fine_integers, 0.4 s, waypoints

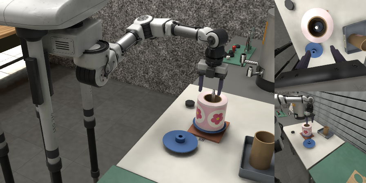R 667 193 239, 0 0 -100, 99 -11 0, 66. Base. Camera 755 -974 867, -28 82 -49, 94 33 0
66683,19343,23916,-23422,-20917,24,6589,0,0,0

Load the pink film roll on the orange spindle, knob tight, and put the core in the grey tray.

58666,10920,12247,-23420,-20923,136,6589,-9,-6,1
